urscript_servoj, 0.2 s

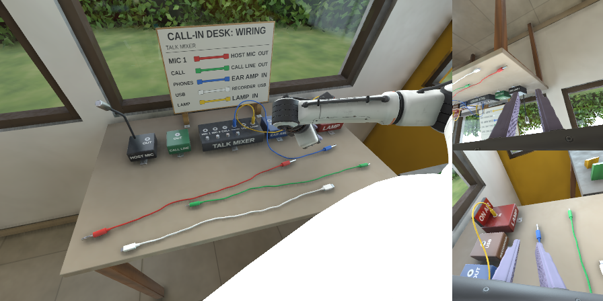R joints 70 76 -89 115 37 -108 -22, 380 -563 111, 3 -78 -63, -87 28 -40, 32. L joints -47 63 52 121 108 -56 -41, 418 358 194, 61 -55 -57, 67 74 0, 32. Torso joints 342. Base. Head -33 46. Camera 137 -44 532, 58 -38 -72, -54 -84 0
servoj([1.2181, 1.3220, -1.5536, 2.0080, 0.6529, -1.8853, -0.3844]) # right
rq_move(191) # right
servoj([-0.8210, 1.1012, 0.9152, 2.1097, 1.8911, -0.9696, -0.7091]) # left
rq_move(191) # left
set_torso([0.342])
set_base([0.000, 0.000, 0.0000])
set_head([-0.5756, 0.8045])

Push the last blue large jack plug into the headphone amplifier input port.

servoj([1.2094, 1.3024, -1.5865, 1.8832, 0.6694, -1.8864, -0.6330]) # right
servoj([-0.8209, 1.1021, 0.9144, 2.1093, 1.8911, -0.9689, -0.7089]) # left
set_base([0.000, 0.000, -0.0004])
set_head([-0.5743, 0.8036])
